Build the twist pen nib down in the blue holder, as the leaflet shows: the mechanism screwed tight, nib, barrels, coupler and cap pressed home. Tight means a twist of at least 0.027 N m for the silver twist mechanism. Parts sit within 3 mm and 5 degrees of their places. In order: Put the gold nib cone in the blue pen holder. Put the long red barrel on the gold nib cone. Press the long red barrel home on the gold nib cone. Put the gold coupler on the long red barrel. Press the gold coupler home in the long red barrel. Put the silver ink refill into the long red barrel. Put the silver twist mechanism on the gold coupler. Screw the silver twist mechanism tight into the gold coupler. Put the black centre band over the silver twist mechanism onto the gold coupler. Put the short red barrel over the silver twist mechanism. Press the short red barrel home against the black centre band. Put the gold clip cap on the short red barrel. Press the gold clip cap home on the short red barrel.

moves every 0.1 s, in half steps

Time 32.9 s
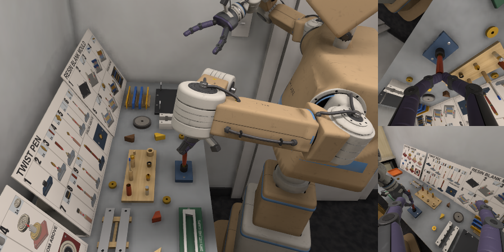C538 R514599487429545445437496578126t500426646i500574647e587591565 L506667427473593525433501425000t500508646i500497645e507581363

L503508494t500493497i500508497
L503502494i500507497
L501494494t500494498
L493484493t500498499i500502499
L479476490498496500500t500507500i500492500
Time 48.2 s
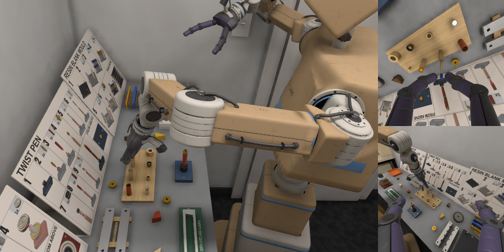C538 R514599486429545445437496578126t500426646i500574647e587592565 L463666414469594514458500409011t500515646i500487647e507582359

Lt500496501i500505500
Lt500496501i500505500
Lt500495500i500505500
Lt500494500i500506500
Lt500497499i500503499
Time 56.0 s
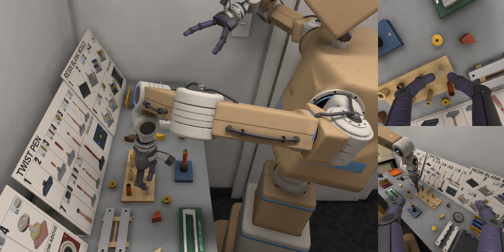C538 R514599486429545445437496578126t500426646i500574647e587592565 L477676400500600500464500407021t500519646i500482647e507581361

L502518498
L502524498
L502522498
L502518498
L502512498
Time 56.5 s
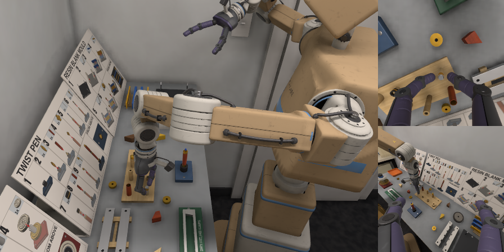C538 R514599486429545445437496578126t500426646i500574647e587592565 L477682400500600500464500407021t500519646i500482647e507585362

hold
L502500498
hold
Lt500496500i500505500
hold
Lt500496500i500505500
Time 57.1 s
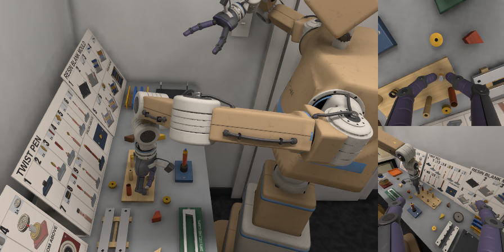C538 R514599486429545445437496578126t500426646i500574647e587592565 L477683400500600500464500407014t500516646i500486647e507586362

Lt500496500i500505500
Lt500496500i500505500
Lt500496500i500505500
Lt500499500i500503499
Lt500497498i500507496
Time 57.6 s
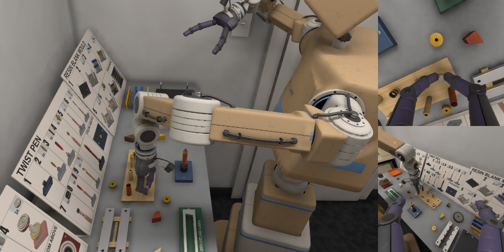C538 R514599486429545445437496578126t500426646i500574647e587592565 L477683400500600500464500407008t500513646i500489647e507586362

hold
Lt500494498i500507497
hold
hold
hold
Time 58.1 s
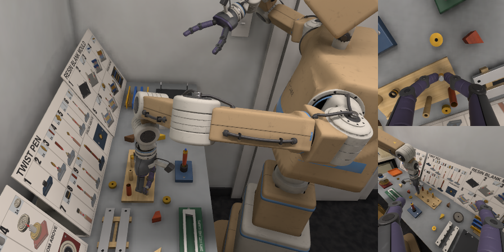C538 R514599486429545445437496578126t500426646i500574647e587592565 L477683400500600500464500407007t500512646i500489646e507586362

L502494498
L502488498500498500500
L506472501500496500500
L509460504500492500500
L516454511500480500500
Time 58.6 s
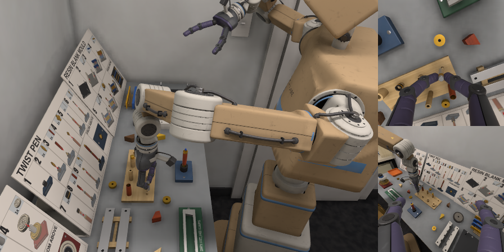C538 R514599486429545445437496578126t500426646i500574647e587592565 L478677401500600500469500405007t500512646i500489646e507583361

L525456519500470500500
L530458524500464500500
L532460526500464498500
L534462527500464498500e505474519
L534464527500464500500e506468521
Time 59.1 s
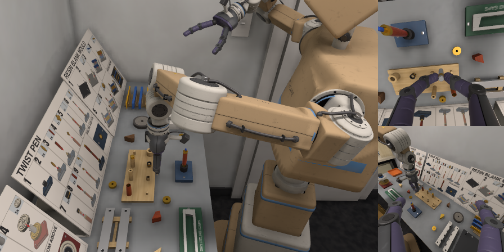C538 R514599486430545445437496578126t500426646i500574647e587592565 L486666408499600500502500400007t500512646i500489646e508577362

L534464527500464500500e508468524
L535466529500464498500e508472524
L533466529500464498500e508476524
L535466529500462498500e508478524
L535470529500464500500e510476524
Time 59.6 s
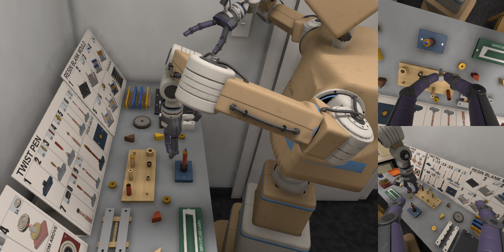C538 R514599487430545445437496578126t500426646i500574647e587592565 L495658417500600500535500406007t500512646i500489646e510570368

L537470531500464500500e509480526
L539472532500464500500e511480526
L537474529500464498500e513476527
L537480529500466498500
L532490526500472500500
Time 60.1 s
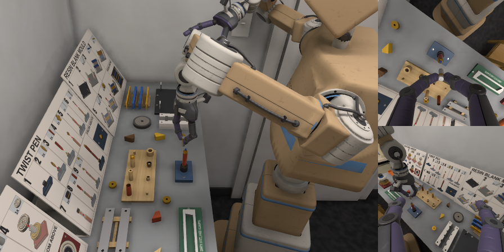C538 R514599487429545445437496578126t500426646i500574647e587592565 L504652426500600500563500423007t500512646i500489646e513564375

L521504516502484500500
L511512506
L504510499
L503506496
L501502496
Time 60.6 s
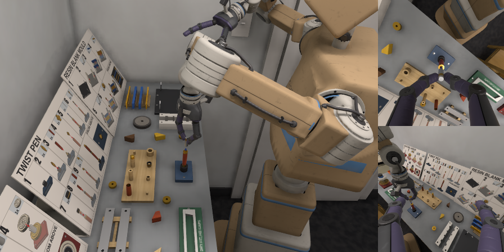C538 R514599486429545445437496578126t500426646i500574647e586592565 L506655427500600500567500426007t500512646i500489646e513566377

L500500498500500500500
L502498498
hold
L503498496
L501506494
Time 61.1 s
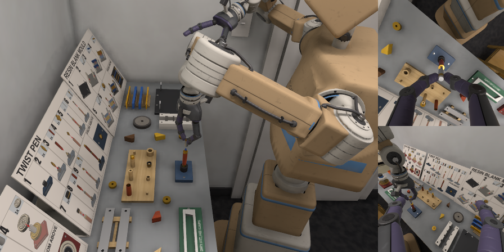C538 R514599487429545445437496578126t500426646i500574647e587592565 L506655427500600500567500426007t500512646i500489646e513566377

L501514494
L501516496
L501512496
L501506496
L503504496
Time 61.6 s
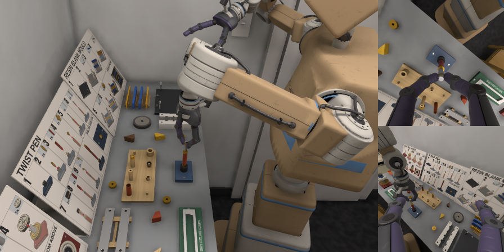C538 R514599487429545445437496578126t500426646i500574647e586592565 L506659427500600500567500426007t500512646i500489646e512568377

L502504498
L502504498
hold
hold
L502498498
L502500498500508500500i500508498
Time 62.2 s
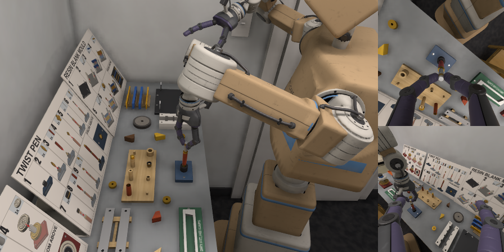C538 R514599487429545445437496578126t500426646i500574647e587592565 L506660427500600500567500426007t500512646i500489646e512569377

L502500498500546500500
L502498498500588500500e507484507
L502500498500608500500t500494498
L503500496500612500500
L503498496500614500500e511480508
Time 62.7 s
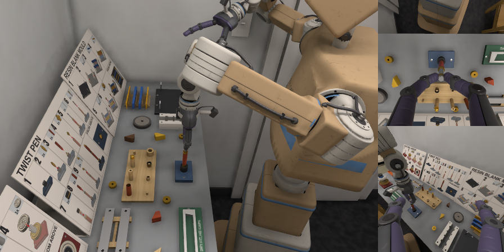C538 R514599487429545445437496578126t500426646i500574647e587592565 L506660427500600500498500400006t500512646i500489647e513566378

L501498496500612500500
L503500496500612500500
L503500496500612500500e512480512
L503498496500612500500
L501498496502614500500
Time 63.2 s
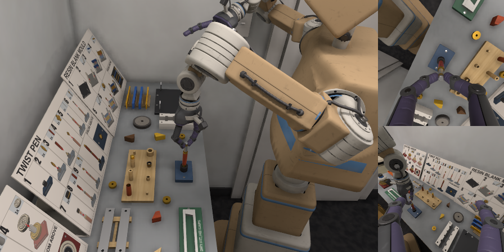C538 R514599487429545445437496578126t500426646i500574647e586592565 L506660427500600500412500452006t500512646i500489647e517560381

L501500496502610500500
L503500496500612502500
L502498498500612502500e504496509
L500498498500614500500e498504502
L500500498500612500500e496508499
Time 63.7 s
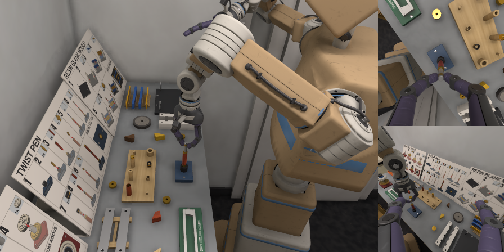C538 R514599487429545445437496578126t500426646i500574647e586592565 L506660427500600500414500551006t500512646i500489647e518557382

L501500496502612500500
L503498496502612500500e500500500
L503498496500612502500
L500498498500614502500e497506504
L500498498500612500500
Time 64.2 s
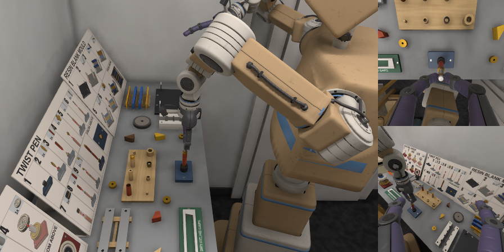C538 R514599487429545445437496578126t500426646i500574647e586592565 L506660427500600500502500600006t500512646i500489647e518557382

L500498498500610500500e498504500
L502498498502614500500
L502498498502612500500e498504500
L503498496500612500500
L503498496500614500500
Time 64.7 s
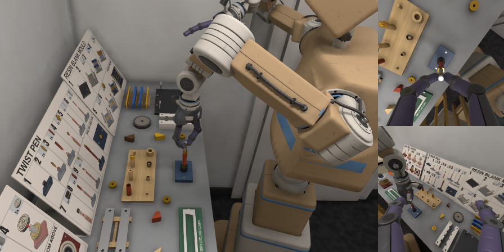C538 R514599487430545445437496578126t500426646i500574647e586592565 L506660427500600500587500549006t500512646i500489647e519557382

L502498498500606500500t500496498i500506497
L502498498500566500500t500499499i500502499
L500498498502522500500t500501500i500499500
Lt500503500i500497500
L503498496500500500500t500504500i500495500
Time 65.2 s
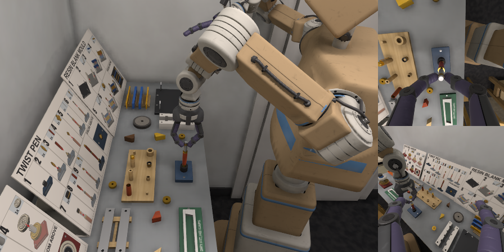C538 R514599487429545445437496578126t500426646i500574647e586592565 L506660427500600500600500500010t500514646i500487647e521554384

hold
Lt500501500
hold
L501498496500492500500
L501498496500454500500i500500499
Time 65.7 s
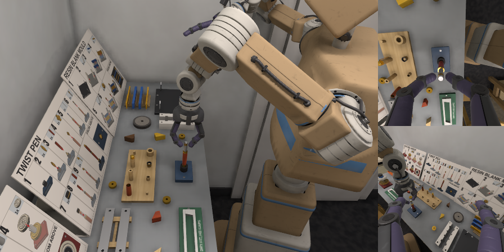C538 R514599487429545445437496578126t500426646i500574647e586592565 L506660427500600500600500503016t500516646i500483647e521554384

L502498498500412500500
L502498498500392500500
L503498496500386500500
L503498496500388500500
L502498498500386500500
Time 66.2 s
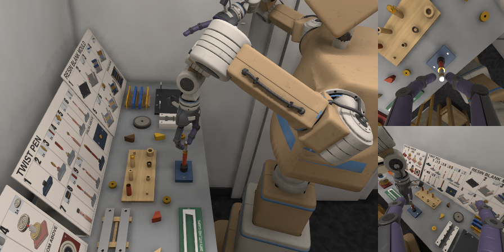C538 R514599487429545445437496578126t500426646i500574647e586592565 L506660427500600500557500582016t500516646i500484646e517560381

L502498498500388500500
L501498496500388502500e491516494
L503498496500388500500
L502498498500388500500
L502498498500386500500
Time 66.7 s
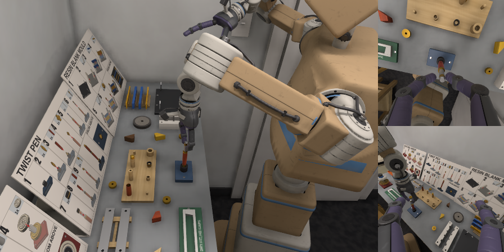C538 R514599487429545445437496578126t500426646i500574647e587592565 L506660427500600500458500591016t500516646i500484646e514565378

L503498496500386500500
L501498496500386500500
L503498496500386500500e494518499
L503498496500386500500e499506504
L503498496500388500500e501502506
